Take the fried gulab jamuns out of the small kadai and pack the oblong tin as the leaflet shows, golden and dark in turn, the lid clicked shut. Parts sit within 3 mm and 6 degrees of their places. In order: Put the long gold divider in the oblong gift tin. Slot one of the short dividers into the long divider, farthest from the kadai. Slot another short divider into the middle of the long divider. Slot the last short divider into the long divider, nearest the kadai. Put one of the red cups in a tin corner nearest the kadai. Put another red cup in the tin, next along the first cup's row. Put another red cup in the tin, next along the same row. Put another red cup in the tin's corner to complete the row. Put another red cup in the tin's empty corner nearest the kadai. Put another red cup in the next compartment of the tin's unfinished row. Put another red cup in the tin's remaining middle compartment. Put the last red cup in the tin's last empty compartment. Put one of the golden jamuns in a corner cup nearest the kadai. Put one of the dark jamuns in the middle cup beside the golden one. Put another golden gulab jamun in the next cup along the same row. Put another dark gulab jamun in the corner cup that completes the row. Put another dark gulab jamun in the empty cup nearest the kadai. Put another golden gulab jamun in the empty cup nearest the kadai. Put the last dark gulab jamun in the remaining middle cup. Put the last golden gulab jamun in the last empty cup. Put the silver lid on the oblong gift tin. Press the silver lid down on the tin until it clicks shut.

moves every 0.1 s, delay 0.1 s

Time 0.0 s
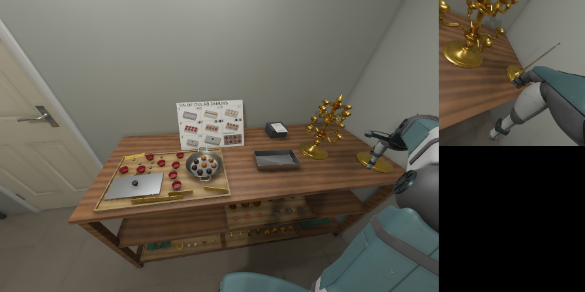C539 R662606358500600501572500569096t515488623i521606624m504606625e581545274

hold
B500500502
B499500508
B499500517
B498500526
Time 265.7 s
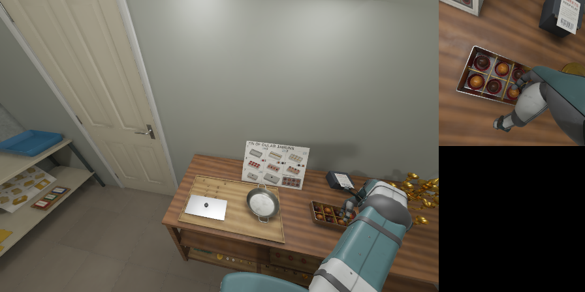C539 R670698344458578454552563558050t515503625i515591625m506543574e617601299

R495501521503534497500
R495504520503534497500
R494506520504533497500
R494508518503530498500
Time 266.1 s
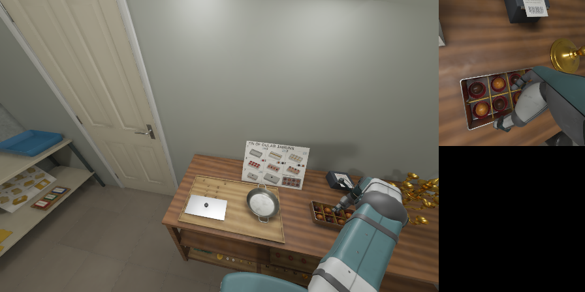C539 R668698354445582482577558527050t515503625i515591625m506543574e615599301

R495509516503526499500
R496509512503520499500
R497507509503515499500
R498503505501509499500
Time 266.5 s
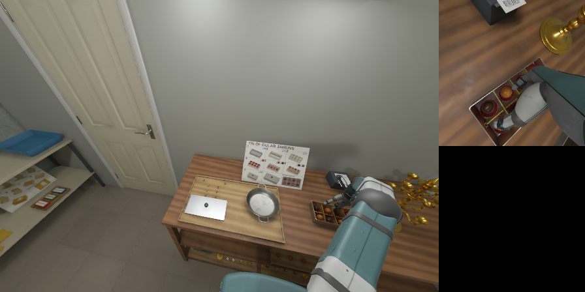C539 R665702362444583507583556499050t515503625i515591625m506543574e614599303

hold
R500500500500500500500
R500500500
R500501500
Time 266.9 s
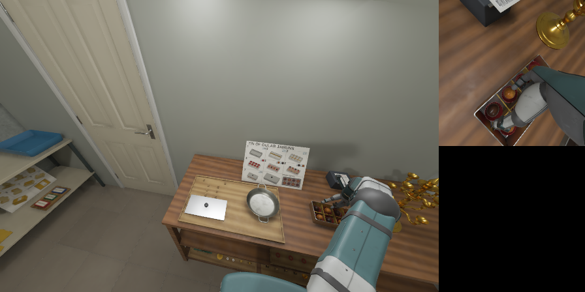C539 R665703363445583512583556493050t515503625i515591625m506543574e613599303

R500504500
R500506500
R500507500
R500507500
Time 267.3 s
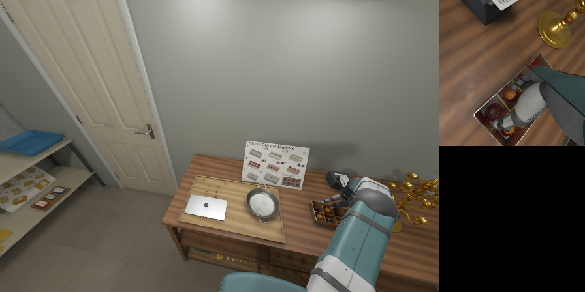C539 R665705363445583512583556493050t515503625i515591625m506543574e613600303

R500505500
R499502500
hold
R498500500
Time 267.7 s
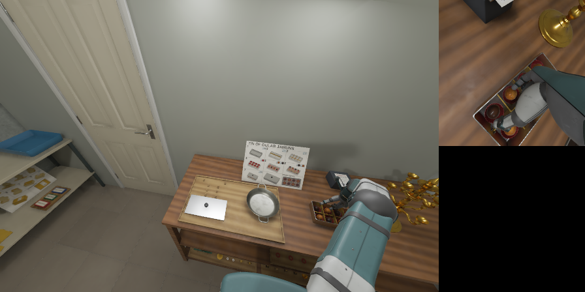C539 R665706363445583512583556493050t515503625i515591625m506543574e614601304

hold
hold
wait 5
R499500499
hold
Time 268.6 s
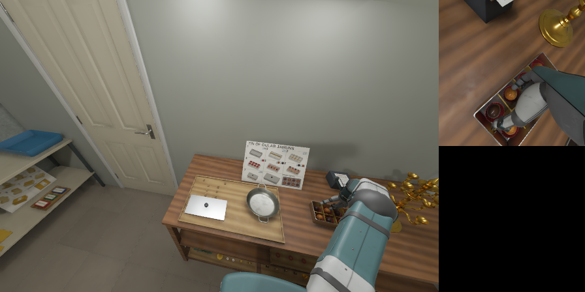C539 R664707363445583512583556493050t515503625i515591625m506543574e613601304

hold
hold
R500498501
R501495500
R501487500500499500500
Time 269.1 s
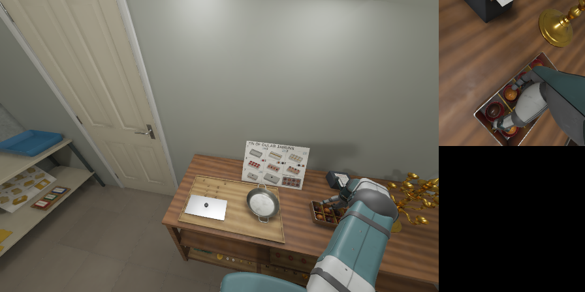C539 R664706363445583512583556493050t515503625i515591625m506543574e613600304

R500480498499497500500
R498480495498489501500
R496483490496480502500
R494489487495473504500
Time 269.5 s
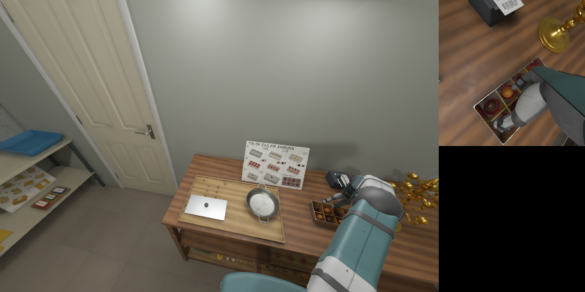C539 R664699361444583505583556502050t515503625i515591625m506543574e613596303

R493492485495469505500
R492497484495467506500
R491499483496466506500
R491503483496466507500
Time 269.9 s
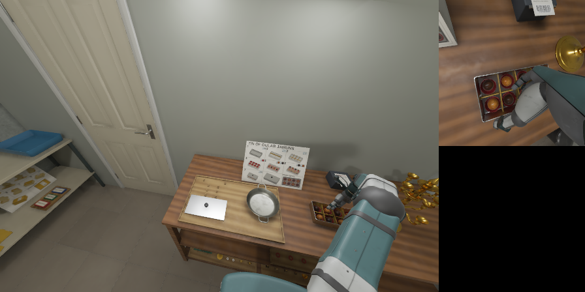C539 R661696354444578473571563533050t515503625i515591625m506543574e613596302

R491506483497467507500
R492510485498471507500
R492511487498475507500
R494510489499480506500
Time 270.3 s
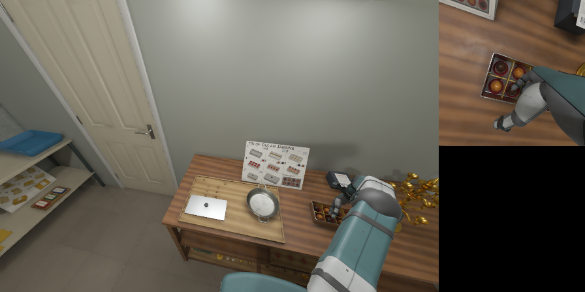C539 R658699346455571446544570557050t515503625i515591625m506543574e614598303

R495508491500484504500
R498504495500491502500
hold
hold
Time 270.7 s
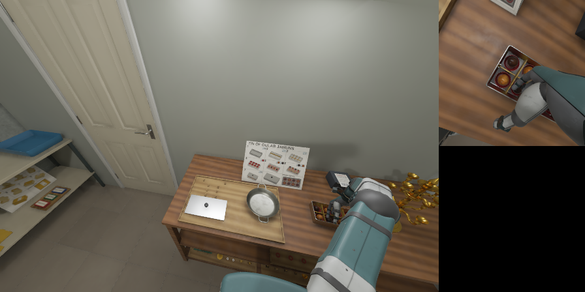C539 R656701343463569438528572563050t515503625i515591625m506543574e614600303

R500504500
R499507500
R499508500
R500507500
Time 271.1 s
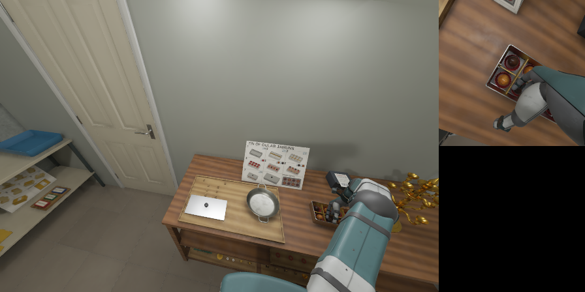C539 R656703343463569438528572563050t515503625i515591625m506543574e614601303

R502504499500501500500
R503502498
R503501498
R503500499
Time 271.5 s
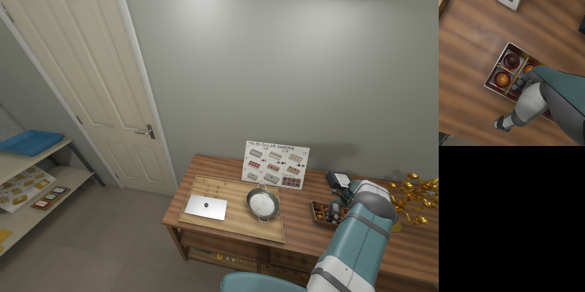C539 R657705342462569438529572563050t515503625i515591625m506543574e615603303

hold
R501500500
hold
hold
hold
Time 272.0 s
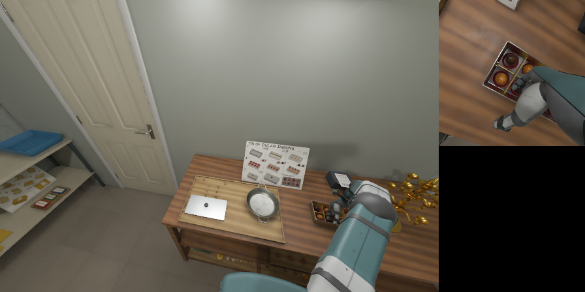C539 R658705342462569438529572563050t515503625i515591625m506543574e615604303

hold
hold
hold
R501500499500501500500
R502500499
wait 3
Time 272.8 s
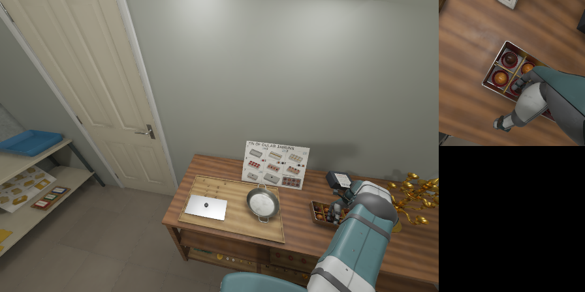C539 R658705342462569439530572563050t515503625i515591625m506543574e615604303

hold
R501500500
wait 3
R499498500
R499496500
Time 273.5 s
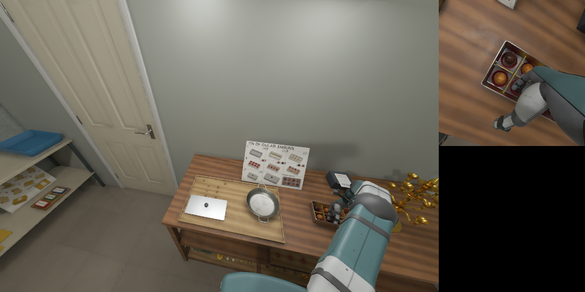C539 R658705342462569439530572563050t515503625i515591625m506543574e615604303

R499488500500501500500
R498482501500503499500
R496483505500509497500
R493489510500517495500
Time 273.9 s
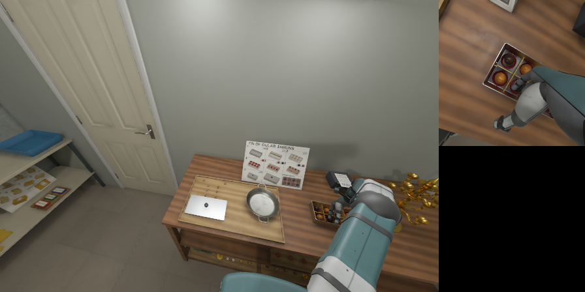C539 R658700342461569439531572562050t515503625i515591625m506543574e615600302

R490496513501524494500
R488499514502528493500
R487500515503531493500
R486500515504532493500
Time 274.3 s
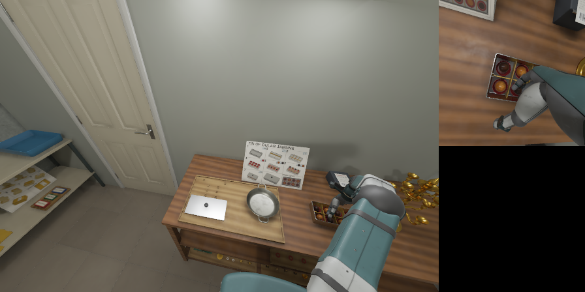C539 R653698347450574455555568549050t515503625i515591625m506543574e611593302

R486502515504531494500
R486505515505531495500
R488508514505528496500
R489510512505524497500
